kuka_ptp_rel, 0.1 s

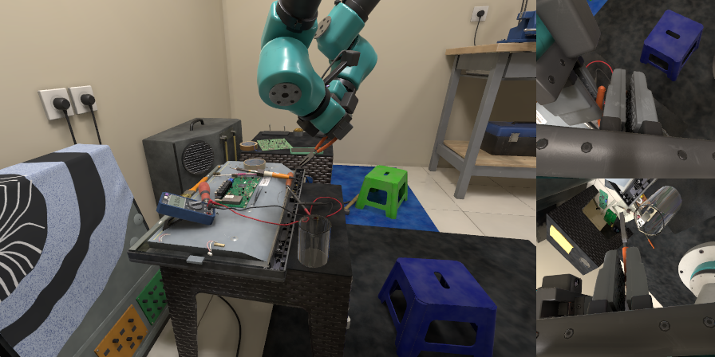R joints 1 69 77 33 32 -13, 700 -106 268, 12 59 -80, -26 -76 -60, 7. L joints -10 79 64 42 58 30, 652 -89 286, -28 -77 -57, -78 53 -33, 5. Camera 481 445 413, 51 -76 -40, -84 -55 -2

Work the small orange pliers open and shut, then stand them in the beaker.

R: GRIP(5.2)
L: GRIP(0.2)
